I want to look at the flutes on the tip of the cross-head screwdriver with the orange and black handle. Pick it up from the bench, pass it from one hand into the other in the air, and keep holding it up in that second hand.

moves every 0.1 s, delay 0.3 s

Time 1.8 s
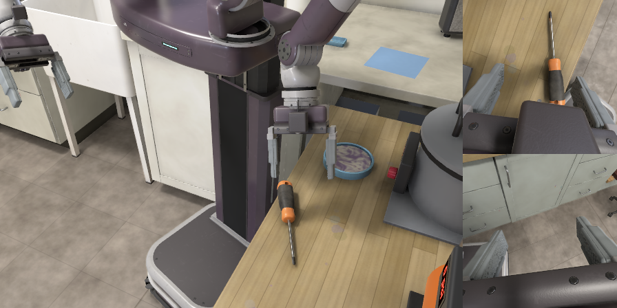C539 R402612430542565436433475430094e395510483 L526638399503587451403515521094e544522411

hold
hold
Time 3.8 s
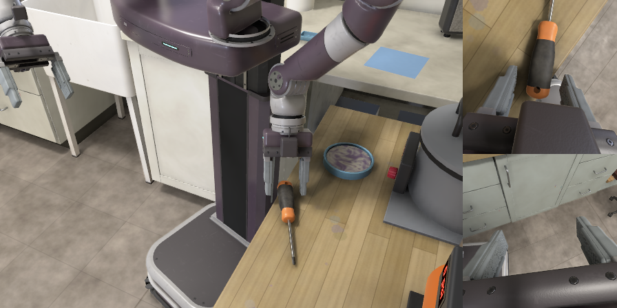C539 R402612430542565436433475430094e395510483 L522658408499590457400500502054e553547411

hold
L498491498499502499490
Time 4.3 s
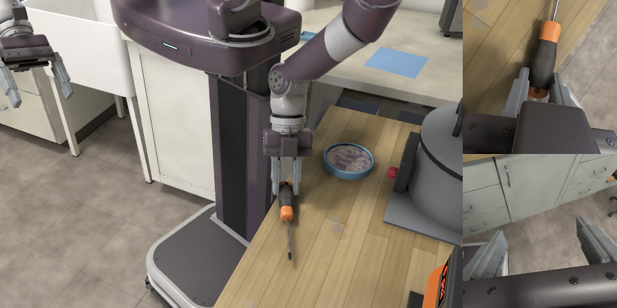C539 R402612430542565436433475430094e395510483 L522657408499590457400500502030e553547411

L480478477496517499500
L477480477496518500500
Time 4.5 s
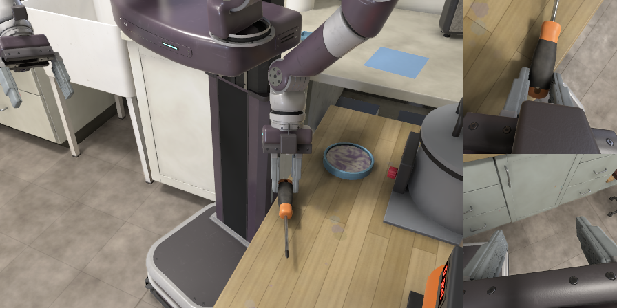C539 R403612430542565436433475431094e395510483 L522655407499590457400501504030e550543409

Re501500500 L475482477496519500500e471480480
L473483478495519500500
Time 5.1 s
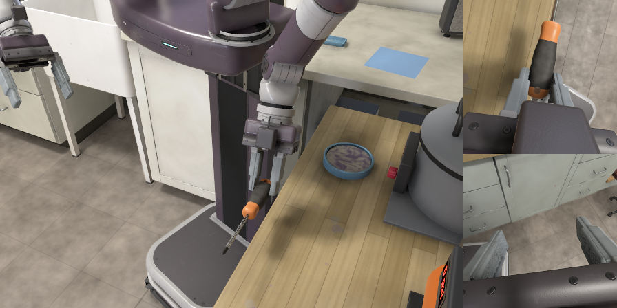C539 R402612430542565436433475431094e395510483 L507641392484587454409505542030e531528396

R503495494501497502500 L466482484496519500500
R508491486502494504500 L465481486495519500500
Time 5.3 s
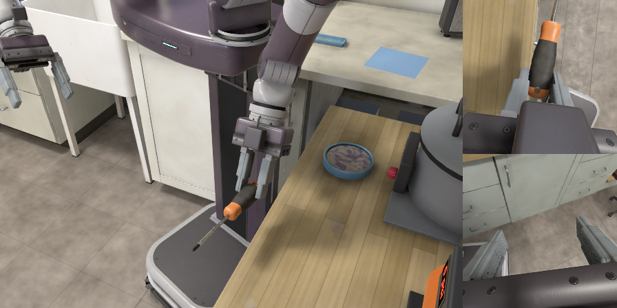C539 R402612430542565436433475431094e395510483 L501638388477585454416507554030e524523394

R513486477502491506500 L463480488495519500500
R515483470503488508500 L462479489495519499500
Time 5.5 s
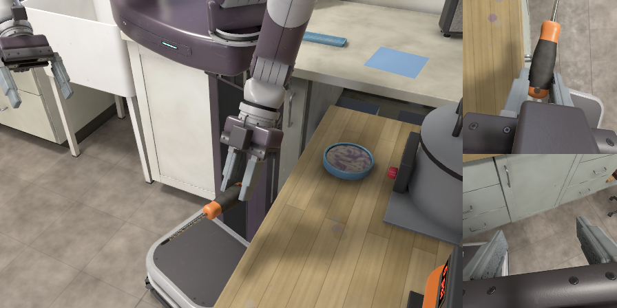C539 R402612430542565436433475431094e395510483 L494634384471584455425509565030e516519393

R517480465503486510500 L461479491494519499500
R518478463503486510500 L460478494494519500500
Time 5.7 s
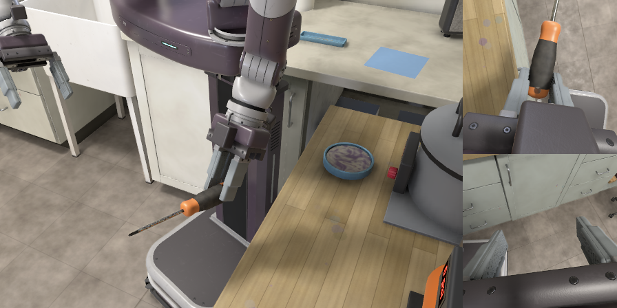C539 R404611427543567439436474427094e397508482 L486630380465583457435511575030e509514394

R519478462502486510500 L458477497494519500500
R519478462501485511500 L457476499494518499500
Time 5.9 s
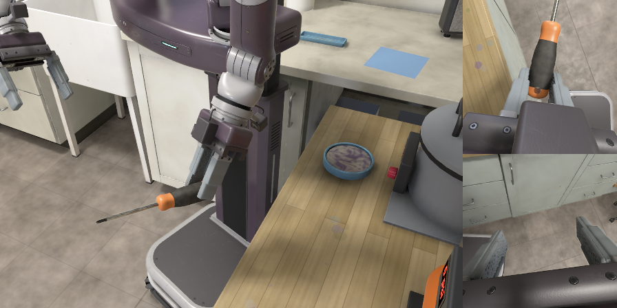C539 R407607420544571444445473421094e402505479 L477626378460582459446515583030e501510396

R518479462501485511500 L457475501494518499500
R517480463500486511500 L458474503494518499500
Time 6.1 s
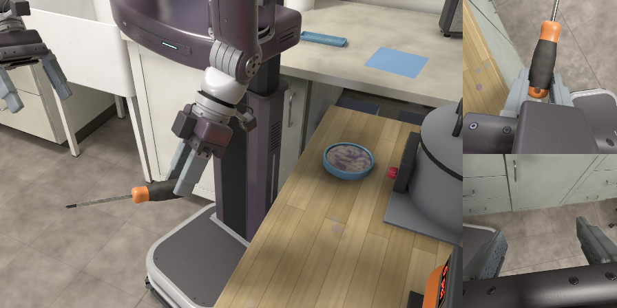C539 R411603412544576451455471415094e407503475 L469621376455581462458519589030e495506399

R515483467499488509500 L461476504494515500500
R513486472499490507500 L466479505494513501500
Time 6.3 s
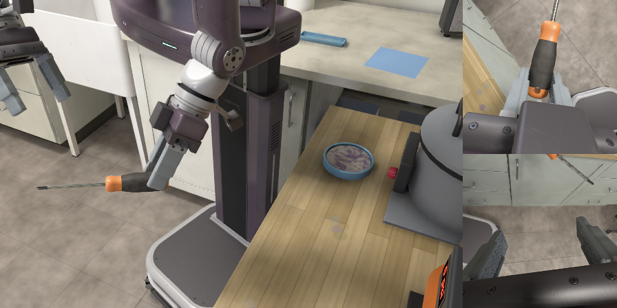C539 R415599403542580457468469411094e411502472 L459617376451580465471523593030e489502403

R510490480499492506500 L474484505495510501500
R508495486499494504500 L482489505497507501500
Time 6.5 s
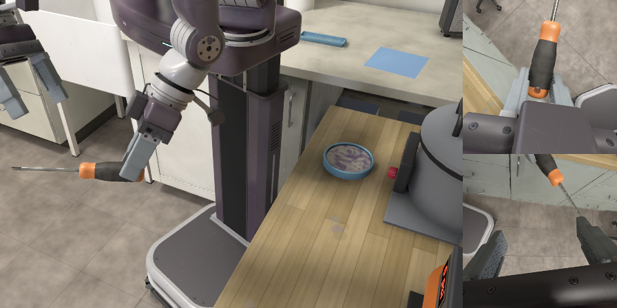C539 R418595395540584462480468407094e414503468 L450611377448579468483527595030e485498408

R505498493499497502500 L490493503498503501500
L497496502499501501500
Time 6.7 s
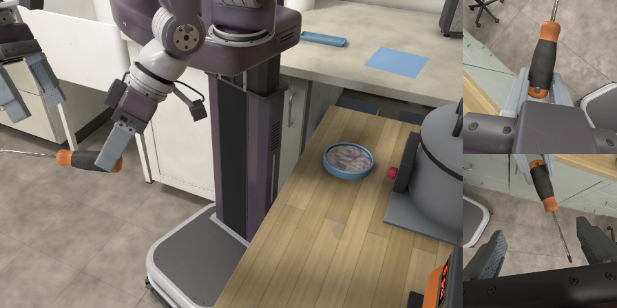C539 R421592388538586465490466406094e417504464 L442607378445578470492532595030e483495412

hold
hold
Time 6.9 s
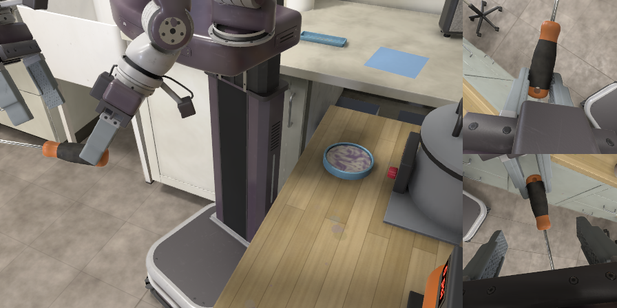C539 R423590385537587467496466406094e418505462 L438604378443577471498534594030e481494414

hold
hold
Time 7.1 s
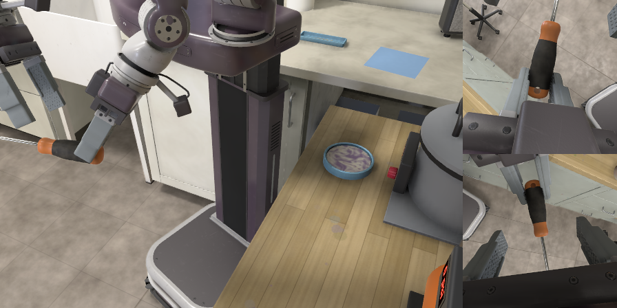C539 R424591384536587467497466406094e418506462 L437604379442576471498534594030e481494415

R499498503
L500499502
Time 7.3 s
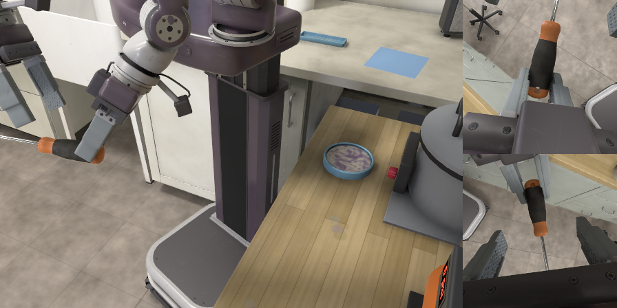C539 R424590384536587466496465406094e418506462 L437604379442576471498534594030e481494415

hold
hold
hold
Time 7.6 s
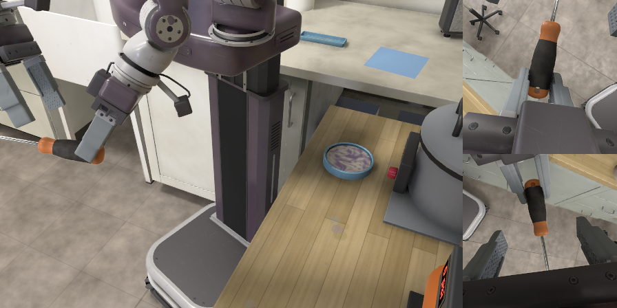C539 R423590384536587466496465406094e418506462 L437604379442576471498534594030e481494415

R504506499500500500481
R507514497500499500470
R510522494
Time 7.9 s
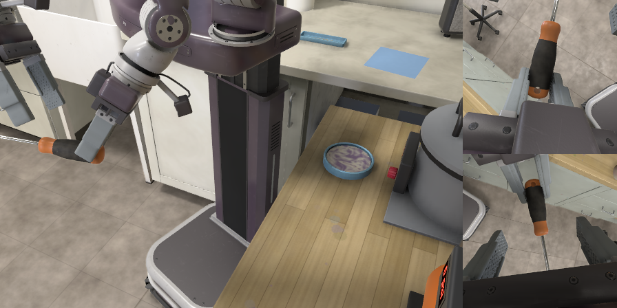C539 R423590385536587466496465406094e418505462 L437604379442576471498534594030e481494415

R512526492500499501500
R511525492
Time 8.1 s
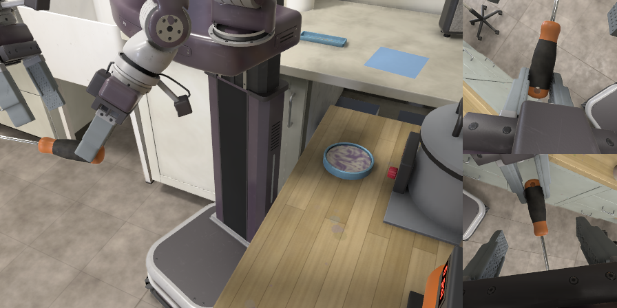C539 R424591384536587466496465406079e418506462 L437604379442576471498534594030e481494415

R510521494500500500500
R507514496
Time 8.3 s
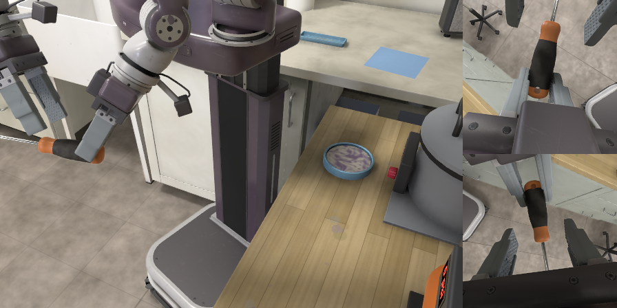C539 R426596383537587467497466406064e419509459 L437604379442576471498534594030e481494415

R503507498500500500460
R501503500500500500460
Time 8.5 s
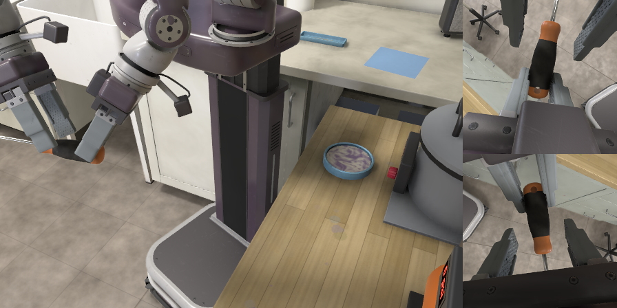C539 R428602381536587468498466406064e420513456 L437604379442576471498534594030e481494415

R501501501499500500474
hold
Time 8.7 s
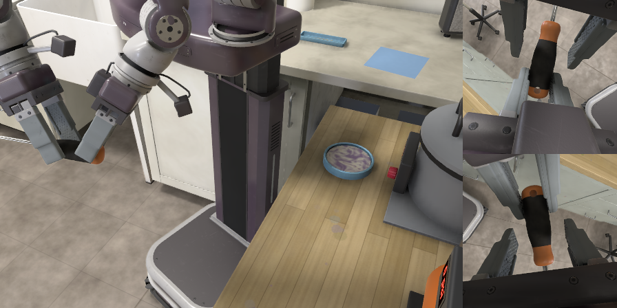C539 R430605379536587468498466406064e420515454 L437604379442576471498534594030e481494415

hold
L499498502500500500534
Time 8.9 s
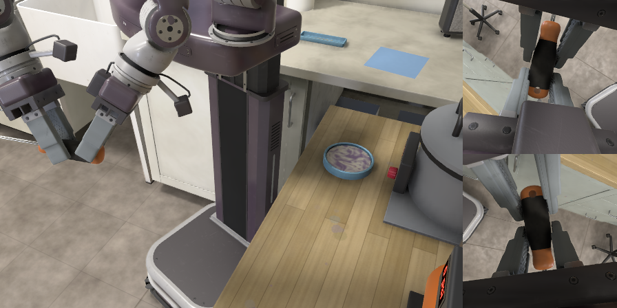C539 R430606379536588468498467406031e420516453 L437604379442576471498535594030e481494415

hold
L500499502
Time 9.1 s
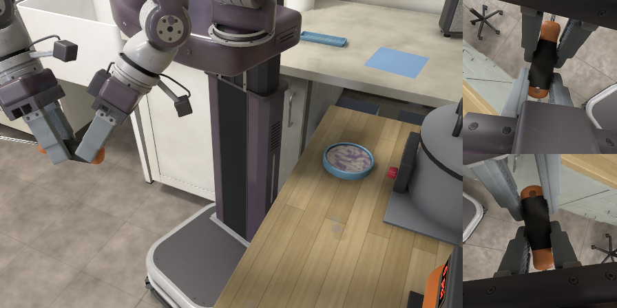C539 R430606379536587468498466406030e420516453 L437604379442576471498535594030e481494415

hold
L501498502
